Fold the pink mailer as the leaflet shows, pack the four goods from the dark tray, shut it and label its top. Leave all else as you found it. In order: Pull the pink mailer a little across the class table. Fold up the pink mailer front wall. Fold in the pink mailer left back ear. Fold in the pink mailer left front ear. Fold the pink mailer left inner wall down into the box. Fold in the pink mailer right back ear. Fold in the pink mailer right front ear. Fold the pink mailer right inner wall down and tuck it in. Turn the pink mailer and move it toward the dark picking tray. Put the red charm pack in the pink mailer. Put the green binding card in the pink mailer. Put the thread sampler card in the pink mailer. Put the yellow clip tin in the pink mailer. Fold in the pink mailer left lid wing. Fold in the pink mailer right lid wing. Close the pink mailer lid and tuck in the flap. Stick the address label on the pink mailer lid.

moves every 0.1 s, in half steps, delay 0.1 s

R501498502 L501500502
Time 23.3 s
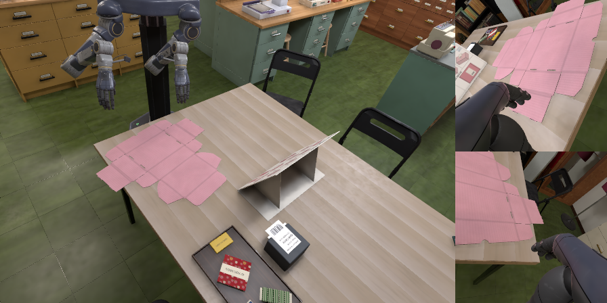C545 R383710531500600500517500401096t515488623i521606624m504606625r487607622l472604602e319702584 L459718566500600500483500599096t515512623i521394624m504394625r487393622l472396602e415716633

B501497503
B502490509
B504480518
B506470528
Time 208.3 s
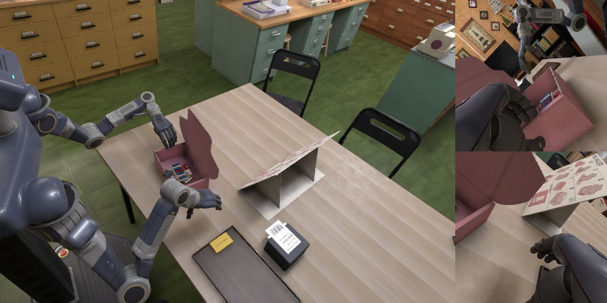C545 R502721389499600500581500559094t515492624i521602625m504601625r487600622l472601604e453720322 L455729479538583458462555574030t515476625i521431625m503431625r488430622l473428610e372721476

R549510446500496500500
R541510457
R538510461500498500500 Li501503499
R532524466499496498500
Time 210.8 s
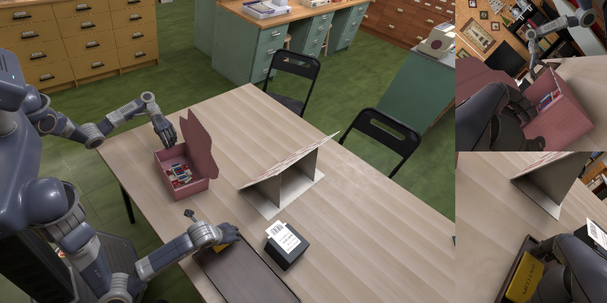C545 R520743371500600500576500565094t515492624i521601626m504601625r487602622l473601604e442725317 L455729479538583458462555574030t515476625i521431626m504431625r488430622l473428610e372721477

Li500504499
hold
Rt500508500i500495499m500491500r500492500l500494503
Rt500511500i500492499m500487500r500489500l500491504
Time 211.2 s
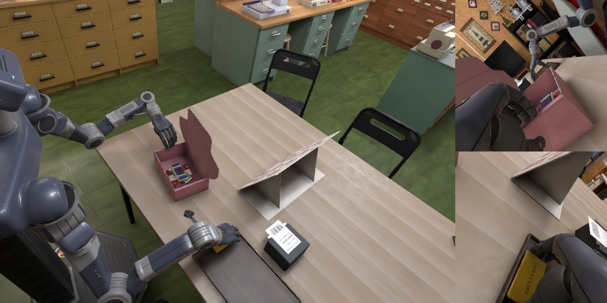C545 R520744371500600500576500565093t515493624i521601626m504601625r487602622l473601604e442726318 L455729479538583458462555574030t515476625i521431625m504431625r488430622l473428610e372721477

Rt500510499i500491499m500487500r500489500l500490504
Rt500509500i500490500m500488501r500489500l500490503
Rt500501500i500499500m500499500r500493500
Rt500509501i500498500r500501500l500498500
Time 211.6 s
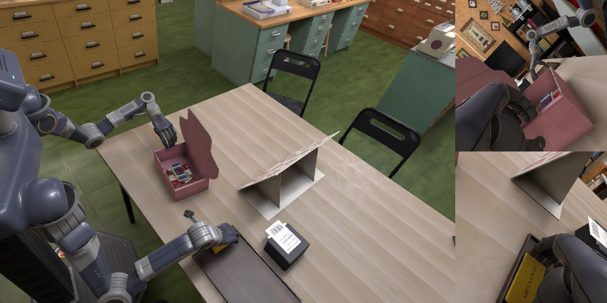C545 R520744371500600500576500565076t515499624i521590625m504589626r487589622l473588609e442726318 L455729479538583458462555574030t515476625i521431625m504431625r488430622l473428610e372721477

Rt500519501i500496501m500499500r500501500l500501500
Rt500524501i500492501m500496500
Rt500520500i500490501
R499500498m501493499
hold
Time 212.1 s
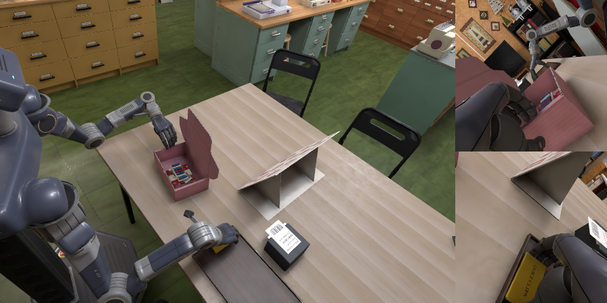C545 R520744371500600500576500565075t516502625i521592626m504592625r487592622l473588609e442726318 L455729479538583458462555574030t515476625i521431625m504431625r488430622l473428610e372721477

Rt499518500 Li499503500
hold
R498494501
R498482501e511490490 Li500503499
R498462501
R497440499 Li501503499
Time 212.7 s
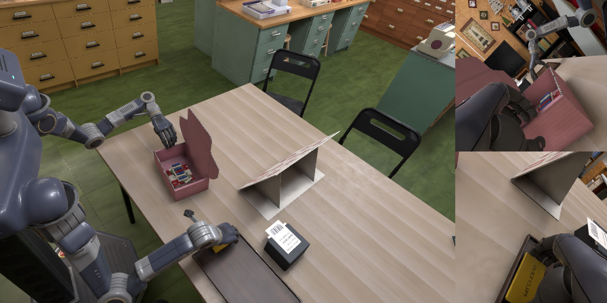C545 R520742371500600500576500565075t515502625i521592626m504592625r487592622l473588609e443725317 L455729479537583458462555574030t515476625i520431625m504430625r488430622l473428610e372721477

R494436505500492500500
R487450511500478500500 Lm499500500
R481464516500468500500
R474470524500466500500 Li500503500
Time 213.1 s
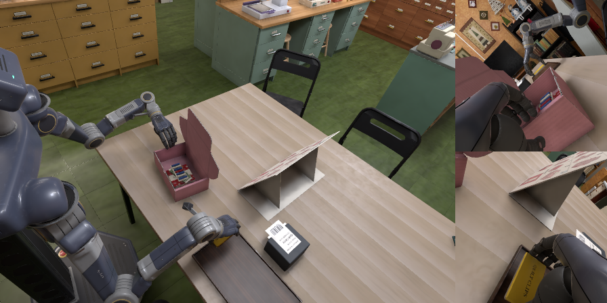C545 R519730372500600500571500571075t515502625i521592626m504592625r487592622l473588609e449720315 L455729479538583458462555574030t515476625i521431625m504431625r488430622l473428610e372721477

R470474529501464502500
R468478530501464502500
R466484530500464500500
R468484530500464500500e518484500 Lm501501500
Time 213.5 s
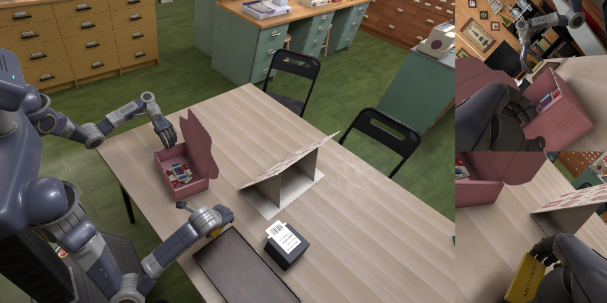C545 R513724378500600500549500587075t515502625i521592626m504592625r487592622l473588609e454717315 L455729479538583458462555574030t515476625i521430625m503430625r488430622l473428610e372721476

R466484530500464500500e521482501
R465484533500464500500
R463486538501464502500
R465488542501464502500
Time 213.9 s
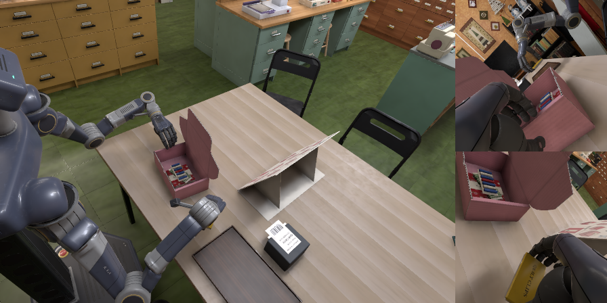C545 R505721385500600500522500597075t515502625i521592626m504592625r487592622l473588609e458713315 L455729479538583458462555574030t515476625i521431625m504431625r488430622l473428610e372721476

R465492542500464500500
R466496544500464500500 Li500504500
R462496553500464500500
R455498567500464500500 Lm499500500
